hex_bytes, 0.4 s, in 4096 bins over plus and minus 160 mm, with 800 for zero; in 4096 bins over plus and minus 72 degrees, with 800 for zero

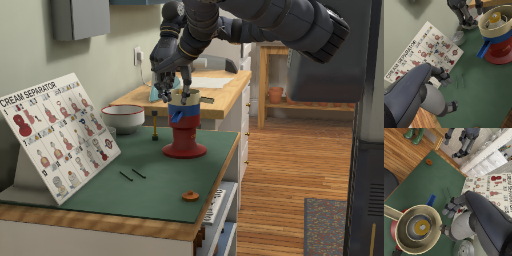R -70 269 1490, 3 98 17, -29 17 -94, 21, tips 15 29 125, 24 65 125, 7 65 125, -10 40 66, -22 39 59. L -45 269 1241, 0 100 0, 79 0 -61, 39, tips 15 -19 124, 23 -74 125, 6 -74 125, -10 -41 66, -21 -40 59. Base. Camera 517, 0 27 96, 100 0 0

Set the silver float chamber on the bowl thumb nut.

56979890E7528169B5C8A800800800800800800800800800800800800800800800800800800800800800966800800800800800800800800800800800800800800800800800800
